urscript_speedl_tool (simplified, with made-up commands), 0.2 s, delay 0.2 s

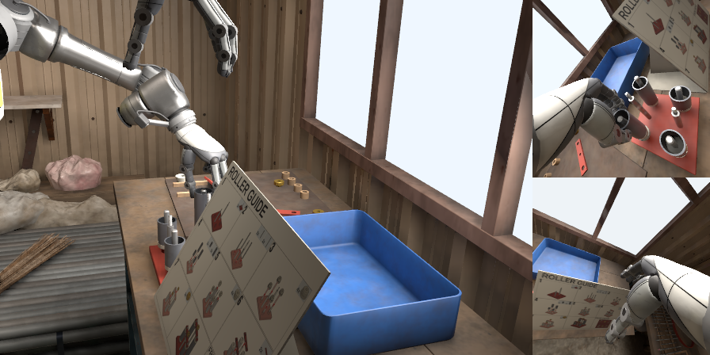R -110 99 717, 0 100 0, 100 0 -8, 104, tips 9 -10 133, 25 112 135, 7 113 135, -11 113 131. L -117 428 1089, 0 100 0, -91 0 42, 34, tips 14 -25 134, 26 -75 135, 7 -75 135, -11 -46 60. Base. Camera 569, 1 33 94, 100 -4 0

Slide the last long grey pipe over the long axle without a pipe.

right: speedl(in_tool([0.000, 0.000, 0.000, 0.00, 0.00, 0.00]), a=5)
right: rq_move(0)
right: set_thumb([0.000, 0.000, 0.000])
right: set_index([0.000, 0.000, 0.000])
right: set_middle([0.000, 0.000, 0.000])
right: set_ring([0.000, 0.000, 0.000])
left: speedl(in_tool([0.003, -0.003, 0.018, 0.02, 0.02, 0.00]), a=5)
left: rq_move(208)
left: set_thumb([0.000, 0.000, 0.000])
left: set_index([0.000, 0.000, 0.000])
left: set_middle([0.000, 0.000, 0.000])
left: set_ring([0.000, 0.000, 0.000])
set_base([0.000, 0.000, 0.00])
